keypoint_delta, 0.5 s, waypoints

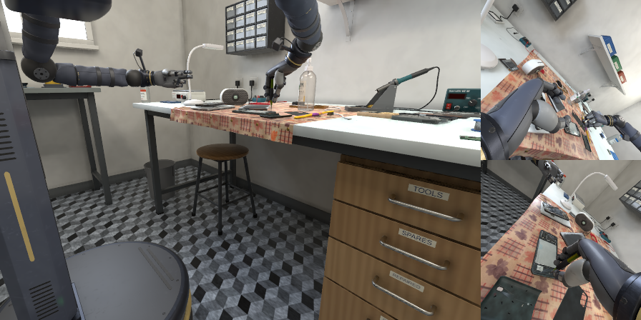R 112 39 883, -11 98 14, -53 -17 83, 7, tips 15 35 124, 24 57 126, 5 56 126, -10 43 56, -22 41 51. L -229 -49 1072, 85 0 -53, -53 0 -85, 35, tips 15 -22 124, 24 -72 125, 6 -72 125, -10 -40 66, -22 -39 59. Base. Camera 856, 0 29 96, 100 0 0

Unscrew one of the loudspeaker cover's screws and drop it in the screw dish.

R500509500510503484492497512t500493500i500509500m501510500r500498508l501498506 L501501501503500504498500496t500500500i500500500m500500500r500500500l500500499 B500500500
